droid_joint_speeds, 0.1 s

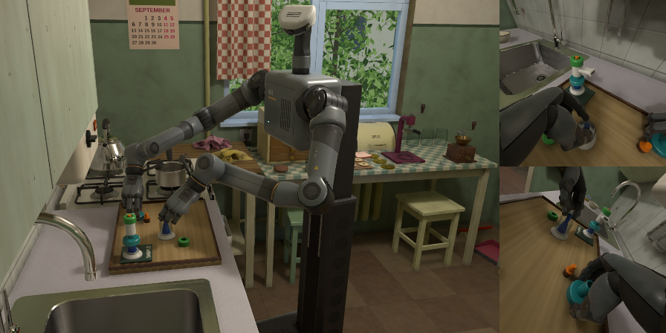R joints 42 40 -49 80 80 -51 -35, 629 -109 35, 1 4 -100, 42 91 4, 42, tips 17 17 123, 26 76 125, 6 75 125, -13 41 58. L joints 21 37 -50 113 7 -74 120, 564 72 92, 24 -54 -81, -72 -66 22, 7, tips 17 -30 124, 25 -63 125, 6 -44 74, -13 -40 66. Torso joints 808. Camera 864 1374 726, -39 -86 -33, -91 41 2

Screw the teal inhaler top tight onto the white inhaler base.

[0.02, 0.01, 0.01, 0.00, 0.04, -0.04, -0.05, 0.72, 0.010, 0.085, -0.031, 0.000, -0.045, -0.014, 0.000, -0.041, -0.015, 0.000, 0.000, 0.000, 0.00, 0.02, 0.02, 0.03, 0.02, -0.02, -0.01, 0.93, 0.000, 0.000, 0.000, 0.000, 0.000, 0.000, 0.000, 0.000, 0.000, 0.000, 0.000, 0.000, 0.000]
